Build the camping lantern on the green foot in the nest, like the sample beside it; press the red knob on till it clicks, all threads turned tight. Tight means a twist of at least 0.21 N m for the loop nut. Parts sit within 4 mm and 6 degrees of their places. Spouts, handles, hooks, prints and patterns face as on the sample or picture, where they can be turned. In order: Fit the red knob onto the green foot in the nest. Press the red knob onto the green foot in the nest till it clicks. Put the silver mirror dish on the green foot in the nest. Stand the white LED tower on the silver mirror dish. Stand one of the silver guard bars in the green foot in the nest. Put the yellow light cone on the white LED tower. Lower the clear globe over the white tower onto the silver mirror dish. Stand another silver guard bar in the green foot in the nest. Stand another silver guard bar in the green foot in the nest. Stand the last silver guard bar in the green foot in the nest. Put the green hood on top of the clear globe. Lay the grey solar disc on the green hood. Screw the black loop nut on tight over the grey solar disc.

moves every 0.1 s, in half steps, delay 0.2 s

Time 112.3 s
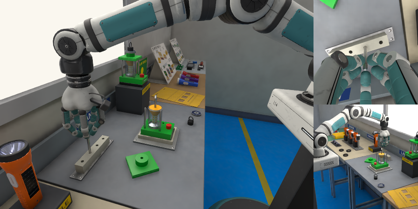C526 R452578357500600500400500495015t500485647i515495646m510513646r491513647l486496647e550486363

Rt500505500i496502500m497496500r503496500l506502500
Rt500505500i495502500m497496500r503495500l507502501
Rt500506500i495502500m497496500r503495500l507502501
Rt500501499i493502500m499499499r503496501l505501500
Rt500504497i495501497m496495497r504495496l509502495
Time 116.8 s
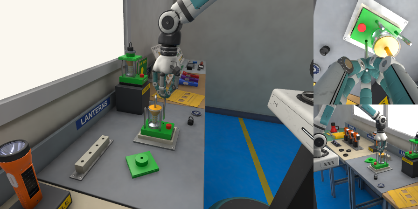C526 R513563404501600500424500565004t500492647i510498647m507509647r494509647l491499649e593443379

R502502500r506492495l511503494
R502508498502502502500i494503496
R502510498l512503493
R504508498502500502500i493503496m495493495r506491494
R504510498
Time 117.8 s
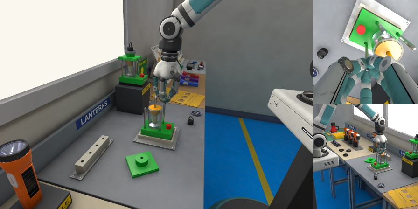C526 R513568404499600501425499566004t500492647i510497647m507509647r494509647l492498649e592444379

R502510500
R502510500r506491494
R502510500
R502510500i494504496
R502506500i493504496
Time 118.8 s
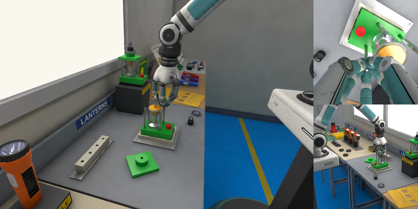C526 R513572404499600501425498566005t500492647i510497647m507509647r494509648l491498649e589445380

Rt500499500l499500499
Rt500499500i501500500m500501500r499500500l499500499
Rt500499500m501501499r500501499
Rt500497500i503499500m502502500r499502500l497499500
R502496502502500500500t500495500i504499500m503503500r498503500l495498499
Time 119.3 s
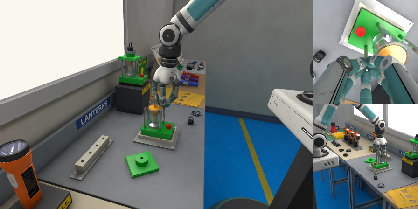C526 R513573404499600501425498566008t500490647i512497647m508511647r493510648l489498649e589445380

R502480500502500502500i503499499m502502500r498502499l496498498
R502460498501498506500i501499500m500501500r499501499l498498499
R503438492504494515500m499499500
R500428484508490523500l500499500
R493442469509486527500r500499500
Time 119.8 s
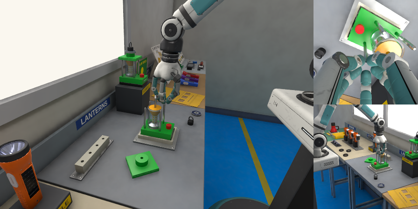C526 R513565403493600503424493564015t500485647i515495647m510513647r491513647l485495647e596442377

R489466457509482527500
R485490452507480527500
R483510452507480527500
R478532441506478521500
R473548429505474513500
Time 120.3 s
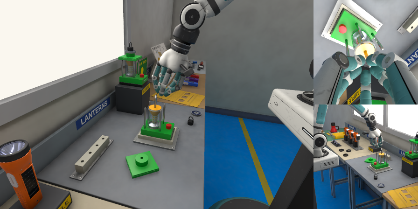C526 R509557392467594508419468549014t500485647i515495647m509512647r491512647l485495647e609437371

R470556424503474506500
R470558424502474502500
R472556425502476500500
R472556425502476500500
R473558429502476498500
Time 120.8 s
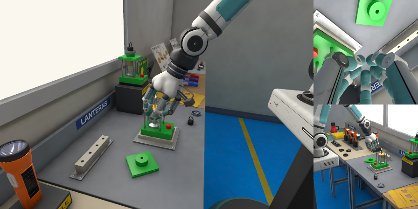C526 R500572371461592502412461528014t500485647i515495647m509512647r491512647l485495647e596441368

R475556437501480492500
R482546458500488480500
R490538479501494472500
R497530494501498468500
R498524498501500470500
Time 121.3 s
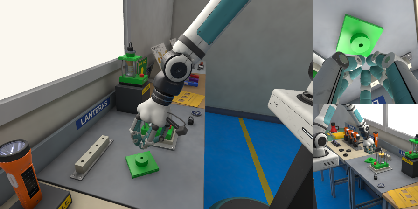C526 R495587356474596499404474513014t500485647i515495647m509512647r491512647l485495647e579451363

R500516500500500478500
R502510502500500484500
R502504502
R502500502
hold
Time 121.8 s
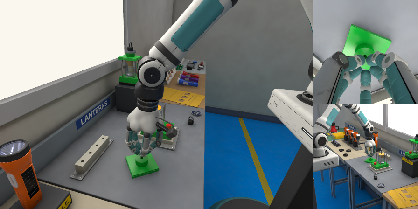C526 R495592356493600500401493513014t500485647i515495647m509512647r491512647l485495647e571457362

hold
R502500502t500499500m501501500r499501500l499500500
R502502502t500496500i504499500m503504500r497504500l496499500
R502502500t500492500i507498500m505506500r495507500l493498500
Rt500490500i510497500m506508500r494509500l490497500
R502500500t500489500i511496500m507509500r493509500l489496500
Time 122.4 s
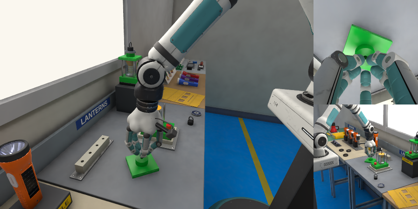C526 R495593356493600500401493513022t500481647i517494647m511515647r489515647l482494647e571458362

R502502502t500489500i512496500m507510500r493509500l489496500
R502502502t500490500i511497500m506509500r494509500l490497500
R502502502l493498500
R502502500
R502502500
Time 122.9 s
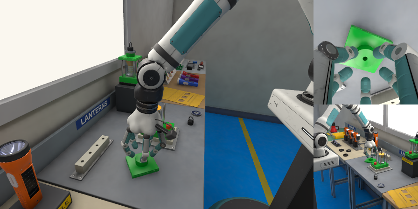C526 R495593356493600500401493513053t500465647i533490647m520528647r480528646l468490647e571458362

R502504502
R502508502
R502518502
R502528500
R502528500
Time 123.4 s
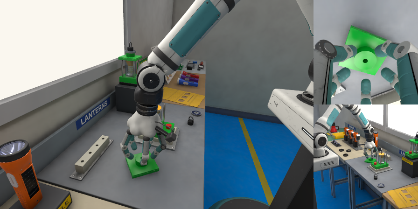C526 R495596356493600500401493513056t500464647i534489647m521529647r479529647l466489647e569459362

R502518502
R502508502
hold
hold
R502498500t500504500i496501500m498497500r502497500l504501500
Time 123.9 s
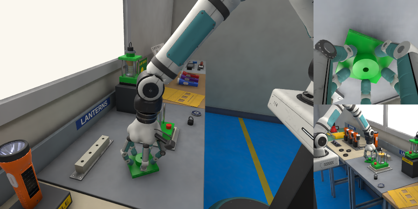C526 R495601356493600500401493513056t500464647i534489647m521529647r479529647l466489647e567462362

R502496500t500506500i494501500m497496500r503496500l505502500
Rt500506500i494502500m497496500r503496500l505502500
Rt500506500i494502500m497496500r503496500l505502500
Rt500506500i494502500m497496500r503496500l505502500
Rt500506500i494502500m497496500r503496500l505501500
Rt500506500i494502500m497495500r503496500l505501500
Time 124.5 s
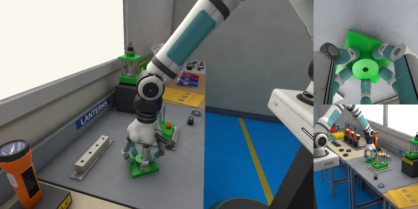C526 R495601356493600500401493513043t500472647i527491647m517524647r483524647l472491647e567462361

Rt500500499i498500499m497495499r500499499l506502499
R502498502t500504497i494502497m497496497r503495497l505501497
Rt500508496i490503495m495493495r506491495l508502495
Rt500508497m495494496r505492496l508503496
Ri491503496r505493497
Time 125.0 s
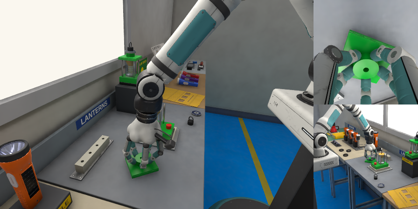C526 R495601356493600500401493513037t500475647i524492647m515521647r484523647l475492647e567462362

Ri492503496
Rm496494497l508502497
hold
hold
R502482500
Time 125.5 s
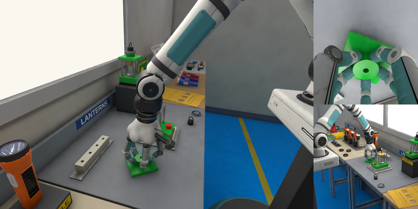C526 R495601356493600500401493513037t500475647i523492647m515521646r484523647l475492647e567462362

R502462502
R504438504500504500500
R503422510500510500500
R504412519498514500500
R507408527498516498500
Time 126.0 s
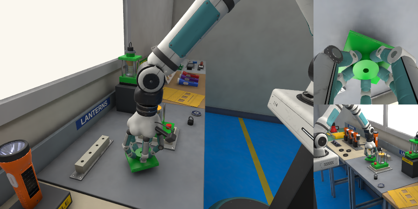C526 R495591356492600500401493515037t500475647i524492647m515521646r484523647l475492647e573456362

R510412539500520498500
R513418548500522500500
R514422556500524500500
R515426562500526500500
R517434570500528500500
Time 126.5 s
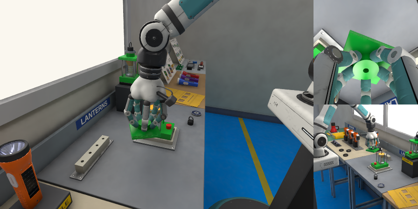C526 R497567366493600501406493533037t500475647i524492647m515521646r484523647l475492647e586446367

R518440574502528498500
R518448580502528498500
R519460585500530500500
R519478581500528500500
R519496570500524500500
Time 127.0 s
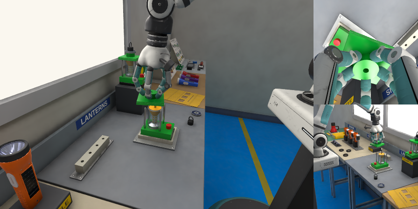C526 R501551386494600503418493557037t500475647i524492647m515521646r484523647l475492647e595442373

R511514543502514500500
R506524517502506500500
R502516502
R502504500
hold
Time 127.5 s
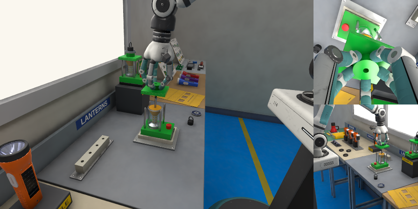C526 R503553399494600504428493569037t500475647i524492647m515521646r484523647l475492647e594442376

hold
hold
R504502498500500498500
R504504496
R502506496
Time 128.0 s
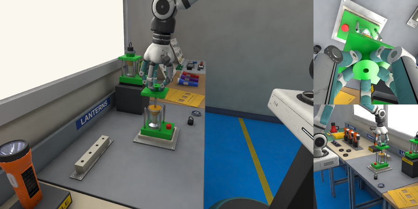C526 R503554399495600504428493569037t500475647i524492647m515521646r484523647l475492647e594442376

R502508498
R504508500
R504508502
R502508502l508503496
R502508500
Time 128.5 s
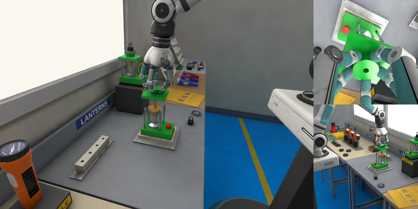C526 R504556398495600504428494569037t500475647i524492647m515521646r484523647l475492647e593443376

R500506500
R500504502
R500502500
R504502498
hold
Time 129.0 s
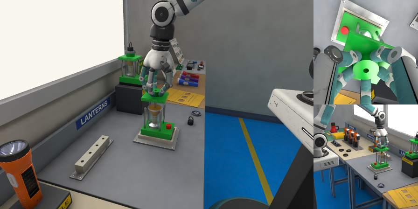C526 R503558398495600504428494569037t500476647i524492647m515521646r484523647l475493646e592443376

R506500503
R504502504
R502502504
R500500502
R498500500
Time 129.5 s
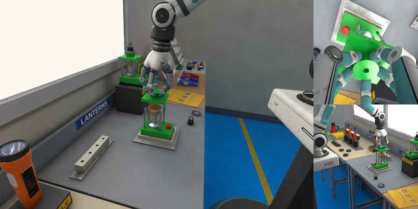C526 R504559398495600504428494569037t500476647i524492647m515521646r484523647l476493646e592444376

R500504498
R504508500
R504508500
R502508500
R502508500
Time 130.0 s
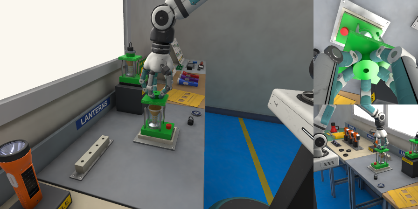C526 R504561398495600504428494569037t500476647i524492647m515521646r484523647l475493646e591444376

R504510502
R504512502
R502514502
R502510500
R504508500i493503497r505492496l508502497
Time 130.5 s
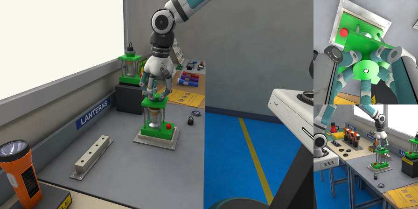C526 R503564398495600504428494569037t500476647i524492647m515521646r484523647l476493646e590445377

R502508500
R502508500
R502508500
R502508502
hold
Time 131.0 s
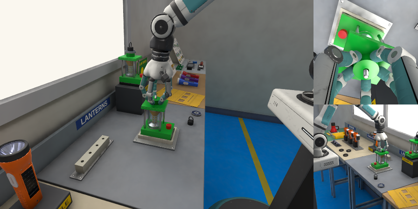C526 R504567398495600504428494569037t500476647i524493647m515521646r484523646l476493646e588446377

R502500500
hold
hold
R502500502t500504498i495503498m497495498r504494497l506501497
Rt500501499i498501499m499498499r501498499l502500499
R502500500t500499500i501500500m500501500r500501500l499500500
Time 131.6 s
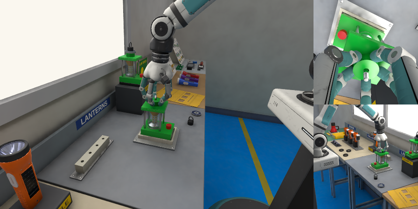C526 R504568398495600504428494569037t500475647i524493647m515521646r484523646l476493646e588446377

Rr500501500
Ri501500500m501501500r500501500l499500500
R504496502t500499500r499501500
R504478502t500497500i503499500m502502500r498502500l497499500
R506458505502498502500t500492500i507498500m504505500r496505500l494498500
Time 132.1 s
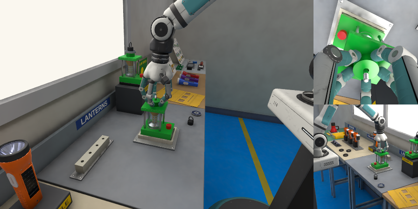C526 R504568398495600504428494569041t500474647i525492647m516523647r483525647l474492646e588446377

R522444518503494508500t500491500i508497500m505506500r495506500l492497500
R544446537502494514500r497504500l495498500
R562472555504498515500m502502500r499501500
R573504566505502513500r501499500l499499500
R577522569505506511500
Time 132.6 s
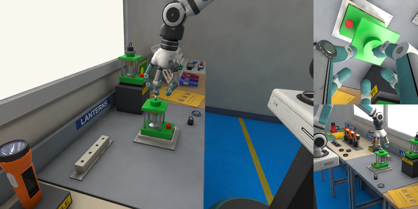C526 R512557406486599507426485566057t500464647i533489647m521529647r478530647l467490646e602439376

R577528569507508509500
R575536566506508505500
R574542564506506503500
R572548564506506501500
R570552562504506498500
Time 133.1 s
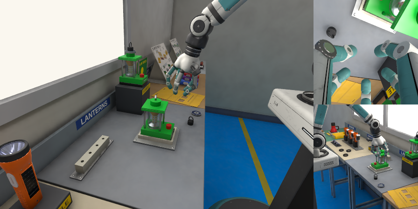C526 R532566425479597512432477569056t500464647i534489647m521529647r479529647l466489646e611437379

R566556559504506496500
R564560557504504496500
R562564555504504496500
R559566553502506496500
R552566544497504492500
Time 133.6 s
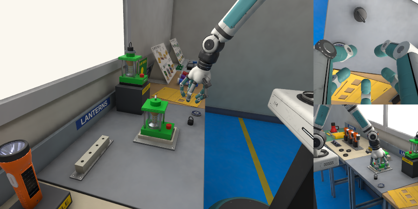C526 R549582442482597516435476572056t500464647i534489647m521529647r479529647l466489646e607440390

R543562535491502487500
R526550521486502482500
R511536507480502480500
R502522498482502484500
R500512498489502491500
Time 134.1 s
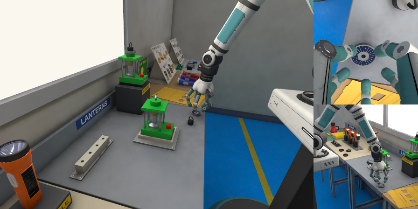C526 R559598450495600506434492575056t500464647i534489647m521529647r479529647l466489646e598449405

R502504498494500495500
hold
hold
hold
hold
R500498498
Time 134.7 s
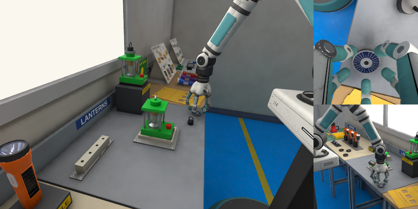C526 R559599449500600500434500575056t500464647i534489647m521529647r479529647l466489646e596452407

R498500498
hold
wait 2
R504504504
R503510508
R503516506
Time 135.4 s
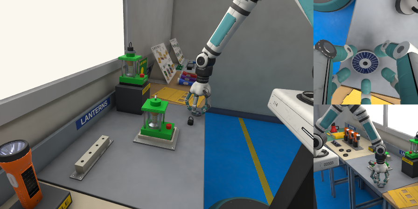C526 R559600449500600500434500575056t500464647i534489647m521529647r479529647l466489646e596452407

R502516502
R502508500
hold
hold
hold
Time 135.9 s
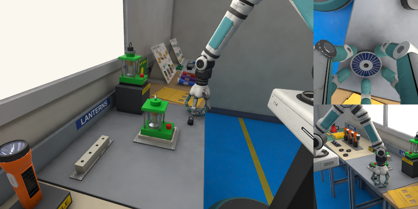C526 R559603450500600500434500575056t500464647i534489647m521529647r479529647l466489646e594454410

Rt500504500i496501500m498497500r502497500l503501500
Rt500506500i494502500m497496500r503496500l504501500
Rm497496500r503495500l504501500
Rt500506500i494502500m497496500r503495500l505501500
Rt500506500i494502500m497496500r503495500l504502500
Rt500506500i499500499m497496500r503495500l504502500
Rt500506500i500500499m497496500r504495500l505502500
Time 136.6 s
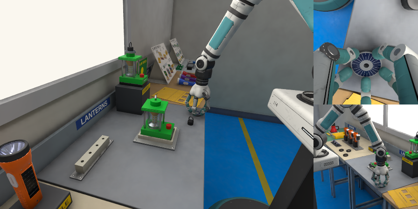C526 R559603450500600500434500575043t500472647i528491647m518524647r482524647l471490647e594454409

Rt500503500m499500500r501500499l505501500
Rt500503498i497501499m498498498r503497498l502500499
Rt500506497i492503498m495493497r506492496l506502497
Rt500507497i491503497m494492496r507491496l508502496
Rm494492496
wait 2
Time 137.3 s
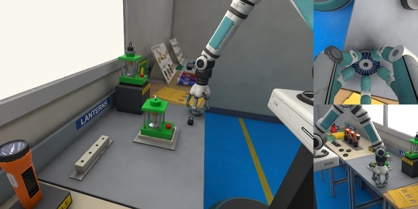C526 R559603450500600500434500575038t500475647i526491647m516523647r483523647l474492647e595454409

R500482498
R498460498
R493434491500496500500t500505497i494502497m496494497r505493496l505502497
R486416482500494500500
R469414469500488500500i493502497l506502497
R452422457498482500500t500506498m495493497r506492497
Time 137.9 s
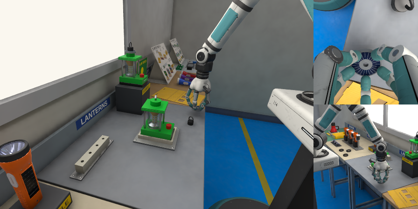C526 R557590449500600501433500574039t500475647i526491647m517523647r483523647l474491647e600447402

R440436445498478500500t500507497i492503496m494492496r506491496l508502497
R434450439500476500500i491503496r507491496
R432456436500476500500
R430456436500476502500
R430456436498476502500
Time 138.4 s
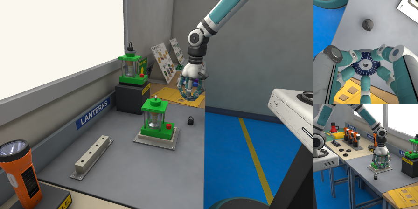C526 R541573433500600501419500558038t500475647i526491647m516523647r483523648l474491647e601442389

R430456436498476500500
R430456436498478500500
R430456436500478502500t500507498i492503497r506492496l507502497
R432456438500478502500t500506498i493502497m495494497
R432456438498480500500t500507497i492503497m495493496
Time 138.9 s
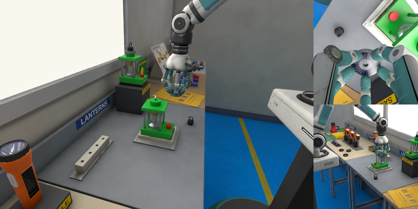C526 R521561415500600501408500539038t500475647i526491647m516523647r483523648l474491647e598441381

R434460441498482500500t500506498i494502498m496494498r505493497l504501499
R440468445500484502500m497495498
R462494462500488502500
R482516482t500507497i494501498r507492496l501501500
R494516495i494502497m497495497l502501499
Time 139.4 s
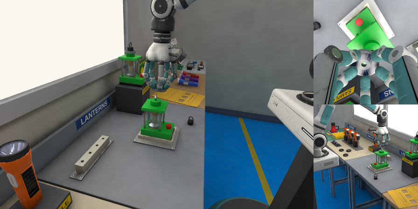C526 R504553399500600501403500523037t500474648i525492646m514520646r482523648l479493645e592443377

Rt500506497i495501498m498497498r506493496l500500499
R504498502l499500500
hold
hold
hold
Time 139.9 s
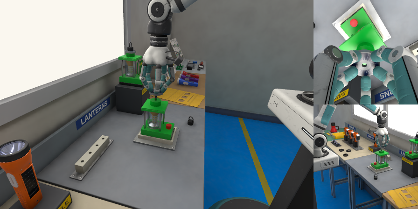C526 R503555398500600500403500523034t500475647i525492646m512517644r483524648l479493644e591444377

hold
R504498502
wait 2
Rt500506498r507491496l501500500
Ri494501498m500499500
R502500500l501500499
R500504496502498502500t500506497i494502497r507490495
R501506494506498503500
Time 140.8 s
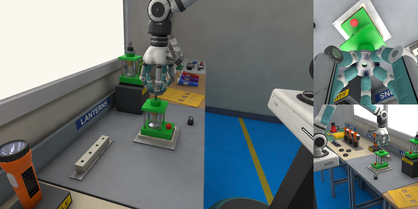C526 R504555399500600500403500523034t500475647i524492646m512516644r483524648l480493644e591444377

R502508496
R502510498
R502510500
R502510502
R502510502
